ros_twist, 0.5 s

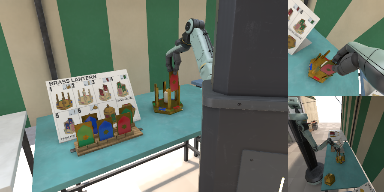R 537 273 1023, 6 1 -100, 65 76 5, 0, tips 20 47 148, 31 65 150, 8 65 149, -13 51 67. Base. Camera -468 139 1240, 90 28 -33, 28 -96 -6

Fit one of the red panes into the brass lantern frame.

twist: {linear: {x: 0.004, y: -0.003, z: -0.146}, angular: {x: 0.04, y: 0.05, z: 0.00}}
gripper: {position: 0.000}
thumb: {thumb_x: 0.000, thumb_y: 0.000, thumb_z: 0.000}
index: {index_x: 0.000, index_y: 0.000, index_z: 0.000}
middle: {middle_x: 0.000, middle_y: 0.000, middle_z: 0.000}
ring: {ring_x: 0.000, ring_y: 0.000, ring_z: 0.000}
cmd_vel: {linear: {x: 0.000, y: 0.000}, angular: {z: 0.000}}
